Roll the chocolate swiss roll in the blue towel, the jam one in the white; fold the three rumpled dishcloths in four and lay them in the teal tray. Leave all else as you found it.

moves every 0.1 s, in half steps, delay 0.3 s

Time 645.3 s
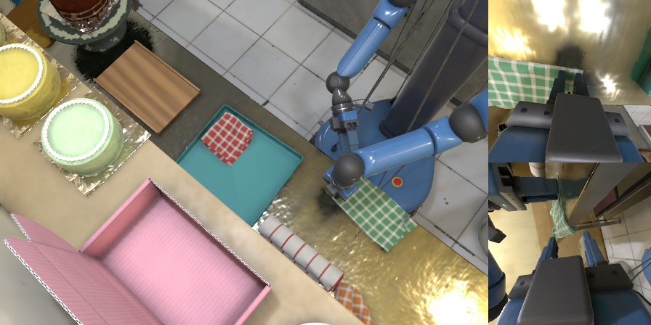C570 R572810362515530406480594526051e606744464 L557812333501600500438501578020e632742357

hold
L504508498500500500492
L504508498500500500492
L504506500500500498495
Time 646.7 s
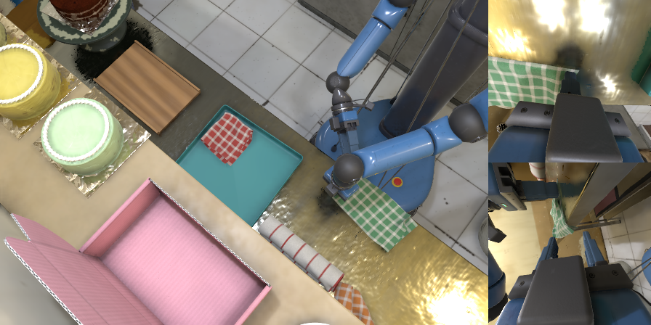C570 R572810362515530406480594526051e606744464 L557812332500600500438500578000e632742357

L498502496
L496500494500500500500
L496498494
L496496496
L498496498
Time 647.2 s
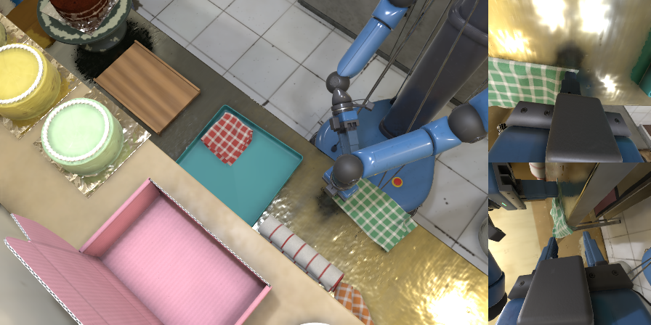C570 R572810362515530406480594526051e606744464 L557812332501600500438501578000e632742357

L498496498
hold
hold
hold
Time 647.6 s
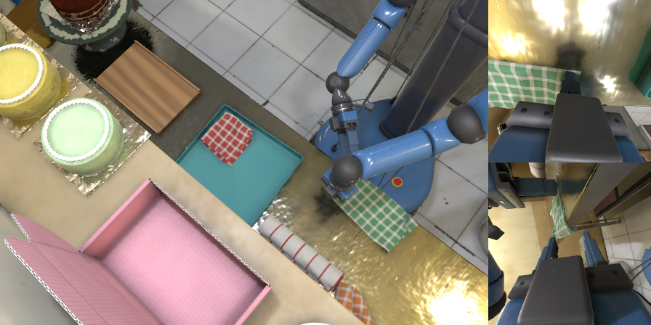C570 R572810362515530406480594527051e606744464 L556811331501600500438501578000e631742357

L500496500500500500510
L502490500500500500511
L504488500
L506490500500500500525
L510496500
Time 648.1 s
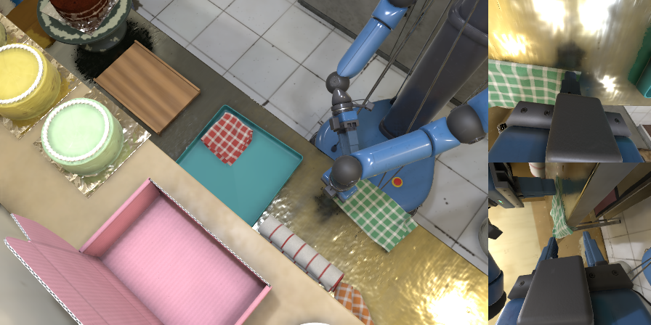C570 R572810362515530406480594527051e606744464 L556810331501600500438501578000e631742356

L514500500500500500509
L512502500
L508504500
L506508500
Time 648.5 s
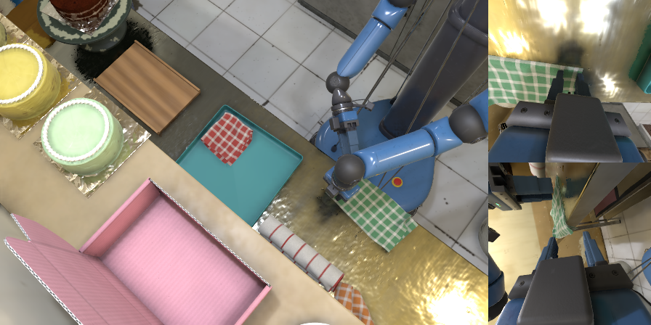C570 R572810362515530406480594526051e606744464 L558809331501600500438501578032e632742357

L502512498
L500510500
L500506500
L500504500
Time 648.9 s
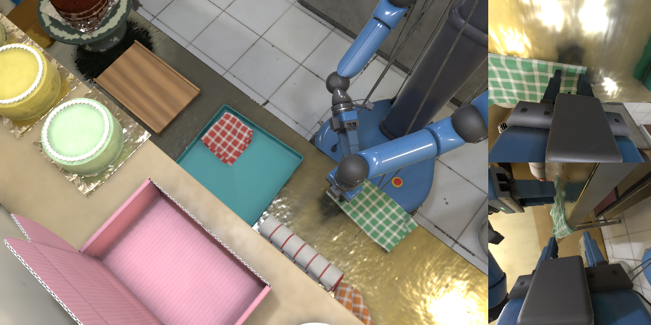C570 R572810362515530406480594526051e606744464 L559810331501600500438500578034e634743357

hold
hold
hold
L500502500
